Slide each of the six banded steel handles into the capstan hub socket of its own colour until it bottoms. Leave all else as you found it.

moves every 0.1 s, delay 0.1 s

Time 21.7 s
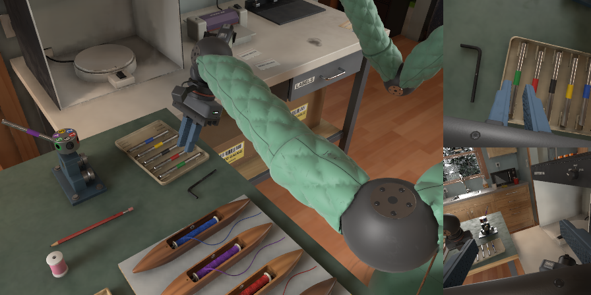C539 R532579535408507462462498593110e659675556 L478647427470591473433499574017e554597330

L495515494500499499500
L494517494
L495516495
L497512495
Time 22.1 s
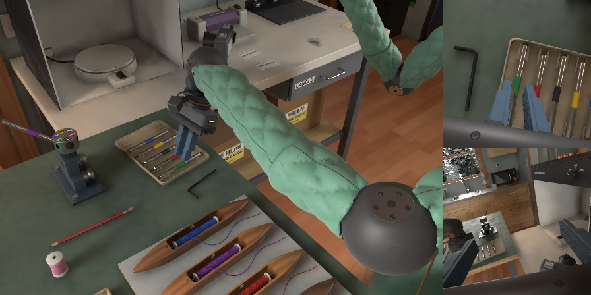C539 R532579535408507462462498593110e659675556 L475654425471592473432500573017e555600330

L499508496
L499505497
hold
L500500499
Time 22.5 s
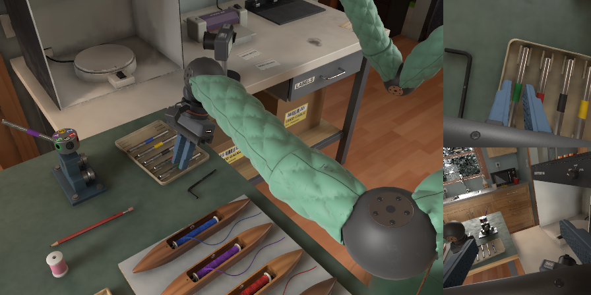C539 R532579535408507462462498593110e659675556 L474658423471592473432500573017e556601330

L501499499500500500483
L501499499
hold
hold
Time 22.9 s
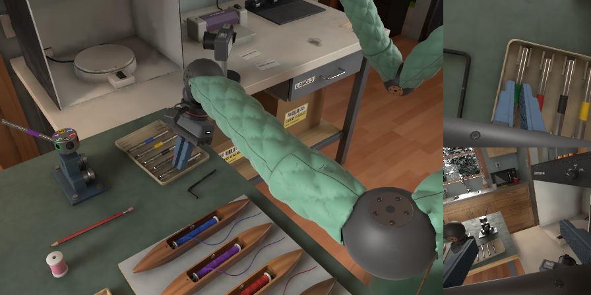C539 R532579535408507462462498593110e659675556 L474658424471592473432500573009e556601330

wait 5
L501499500
hold
hold
L501499499
L501498499
L500490498
L498481497
L490472492500499502500
